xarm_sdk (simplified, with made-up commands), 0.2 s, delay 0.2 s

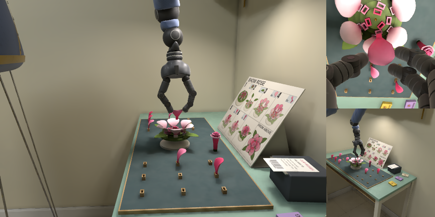R 731 -153 980, 1 -19 -98, 97 -23 5, 36, tips 0 -31 177, 15 31 179, -15 23 177. Base. Camera 435 -927 1174, 28 93 -23, 96 -30 -2
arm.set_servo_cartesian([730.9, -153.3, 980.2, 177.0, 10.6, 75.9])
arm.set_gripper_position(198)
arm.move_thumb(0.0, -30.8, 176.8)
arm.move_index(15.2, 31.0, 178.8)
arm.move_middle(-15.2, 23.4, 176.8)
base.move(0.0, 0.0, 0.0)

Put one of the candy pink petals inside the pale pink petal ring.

arm.set_servo_cartesian([731.5, -150.0, 973.8, 173.2, 25.5, 76.9])
arm.set_gripper_position(116)
arm.move_thumb(0.0, -24.0, 175.2)
arm.move_index(15.2, 20.4, 176.0)
arm.move_middle(-15.2, 23.3, 176.8)
base.move(0.0, 0.0, -0.1)
